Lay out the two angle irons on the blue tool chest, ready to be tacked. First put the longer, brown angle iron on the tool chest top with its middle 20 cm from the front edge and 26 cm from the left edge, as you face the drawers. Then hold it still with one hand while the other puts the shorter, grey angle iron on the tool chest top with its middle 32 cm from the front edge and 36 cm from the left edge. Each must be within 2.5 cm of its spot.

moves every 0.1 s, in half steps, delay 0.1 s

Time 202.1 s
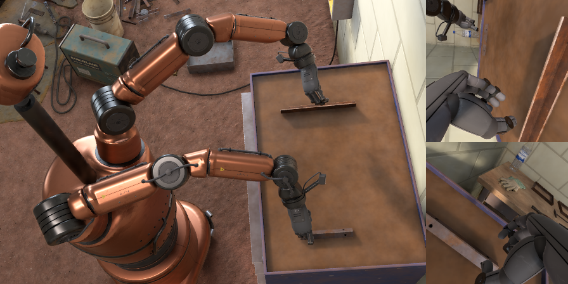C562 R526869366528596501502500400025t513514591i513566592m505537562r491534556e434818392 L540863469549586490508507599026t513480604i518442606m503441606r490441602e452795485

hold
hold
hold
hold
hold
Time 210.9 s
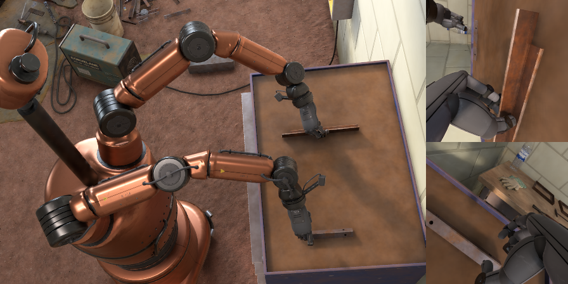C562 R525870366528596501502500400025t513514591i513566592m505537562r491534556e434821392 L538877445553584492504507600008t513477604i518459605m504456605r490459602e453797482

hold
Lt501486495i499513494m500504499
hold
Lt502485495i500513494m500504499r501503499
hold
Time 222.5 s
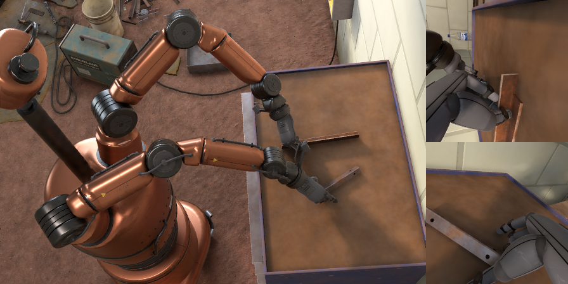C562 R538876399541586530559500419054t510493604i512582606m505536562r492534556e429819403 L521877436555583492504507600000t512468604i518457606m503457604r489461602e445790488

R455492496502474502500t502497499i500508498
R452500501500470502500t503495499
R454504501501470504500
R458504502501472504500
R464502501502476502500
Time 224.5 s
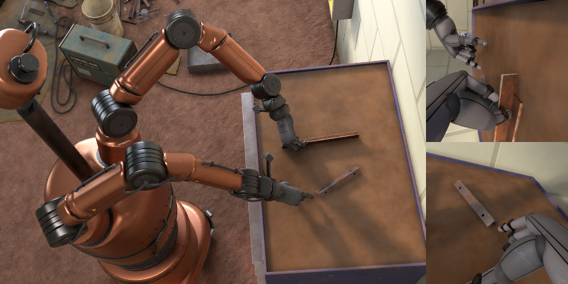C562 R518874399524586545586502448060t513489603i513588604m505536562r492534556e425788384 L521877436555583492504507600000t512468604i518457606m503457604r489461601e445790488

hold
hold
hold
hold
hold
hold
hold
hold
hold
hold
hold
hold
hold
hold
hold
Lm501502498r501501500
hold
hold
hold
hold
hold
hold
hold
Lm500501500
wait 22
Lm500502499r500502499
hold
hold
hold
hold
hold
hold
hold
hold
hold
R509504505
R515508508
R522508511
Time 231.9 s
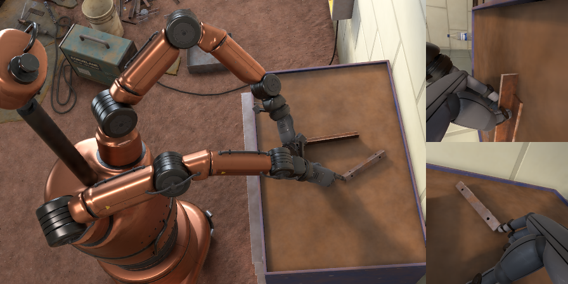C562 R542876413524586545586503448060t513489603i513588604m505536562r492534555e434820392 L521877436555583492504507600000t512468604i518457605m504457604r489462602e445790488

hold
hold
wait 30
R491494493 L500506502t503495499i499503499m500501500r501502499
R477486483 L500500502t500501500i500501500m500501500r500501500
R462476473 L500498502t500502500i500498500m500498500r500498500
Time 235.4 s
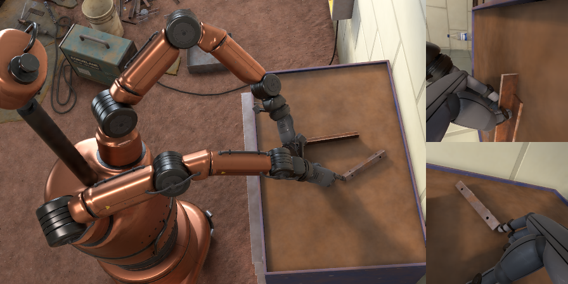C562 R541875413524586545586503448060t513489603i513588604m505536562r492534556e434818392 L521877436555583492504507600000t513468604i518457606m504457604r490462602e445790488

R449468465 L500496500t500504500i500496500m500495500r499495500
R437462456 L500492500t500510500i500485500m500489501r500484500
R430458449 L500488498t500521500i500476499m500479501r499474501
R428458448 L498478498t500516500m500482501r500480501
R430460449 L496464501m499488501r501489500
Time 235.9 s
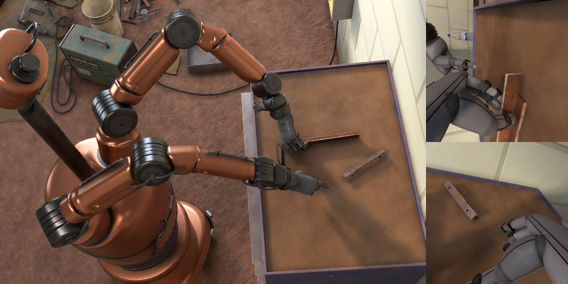C562 R527866403525586545586502448060t513489603i513588604m505536562r492534555e426791388 L522876436554584492504507600024t513480605i518443606m504445605r489447602e445789487

R439464454 L487452510i500497500m499495500r501493500
R448470461 L475446520
R459476469 L466450527r500496500
R471482478 L464458529m500499500
R484490488 L467466527
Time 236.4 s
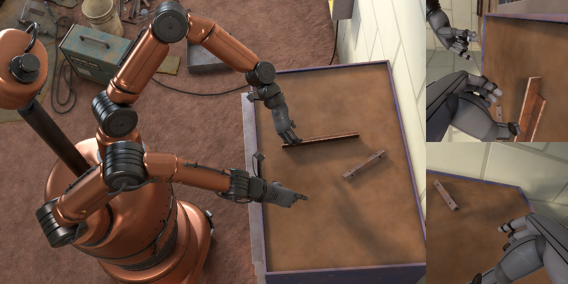C562 R511857391525586545586502448060t513489603i513588604m505536562r492534555e416774377 L517863439554584492504507600045t513490604i518432605m503432605r490432603e436779487

L475476520
L487488510
L496496503
hold
hold
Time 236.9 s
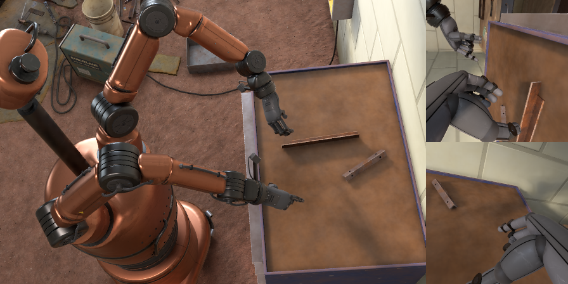C562 R510856390524586545586502448060t513489603i513588604m505536562r492534555e414772376 L512858444554584492504507600045t513490604i518432605m503432605r489431602e430774487

hold
hold
R498500500
R498498498
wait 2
R498500500
hold
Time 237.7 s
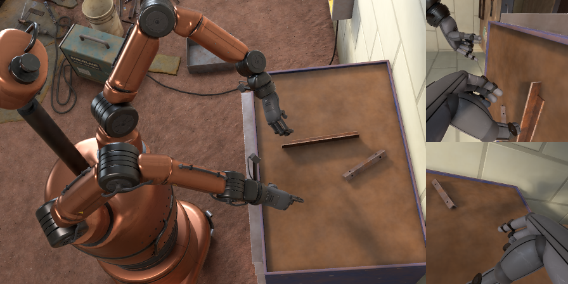C562 R509856390524586545586502448060t513489603i513588604m505536562r492534555e414772376 L512858444554584492504507600045t513490604i518432605m503432605r489431602e430774487

hold
hold
hold
hold
hold
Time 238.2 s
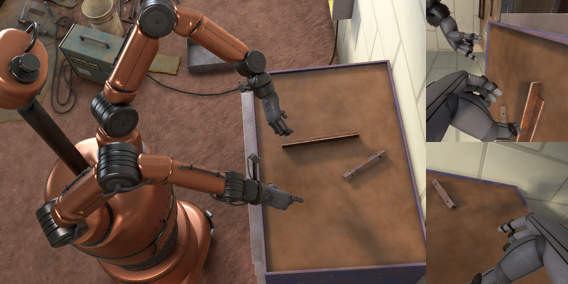C562 R509856390524586545586502448060t513489603i513588604m505536562r492534555e414772376 L512858444554584492504507600045t513490604i518432605m503432605r489431602e430774487

hold
hold
hold
hold
hold
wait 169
done
